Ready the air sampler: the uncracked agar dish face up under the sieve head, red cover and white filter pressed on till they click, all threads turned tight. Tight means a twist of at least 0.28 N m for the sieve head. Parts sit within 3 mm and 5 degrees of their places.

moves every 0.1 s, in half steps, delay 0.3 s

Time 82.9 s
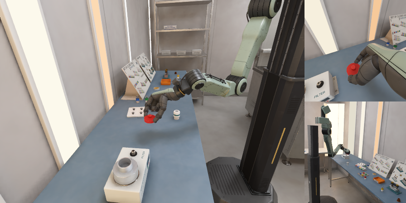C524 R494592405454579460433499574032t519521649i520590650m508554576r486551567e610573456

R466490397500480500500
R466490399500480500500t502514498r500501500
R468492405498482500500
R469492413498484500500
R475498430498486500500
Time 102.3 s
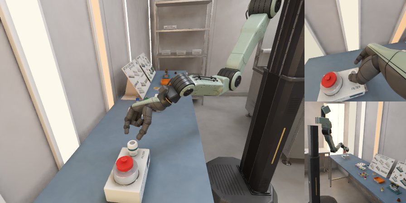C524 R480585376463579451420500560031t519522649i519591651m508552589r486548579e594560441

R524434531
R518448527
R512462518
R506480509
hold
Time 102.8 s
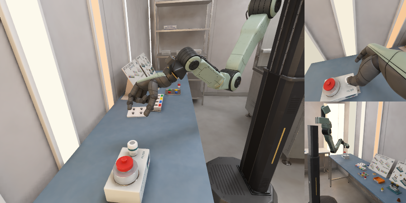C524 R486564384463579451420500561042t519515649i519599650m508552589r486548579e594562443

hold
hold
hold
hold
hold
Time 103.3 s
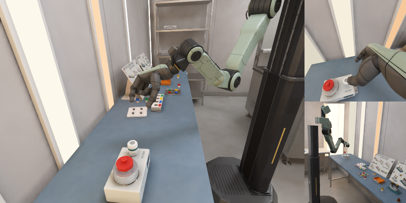C524 R487561386463579451420500560042t519515649i519599650m508552589r486548579e594562443

hold
hold
hold
hold
hold
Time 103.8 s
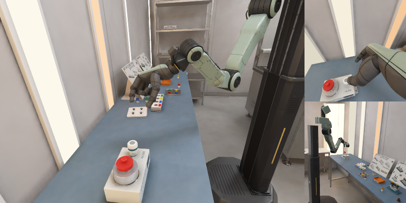C524 R487561386463579451420500560042t519515649i519599650m508552589r486548579e594562443

done
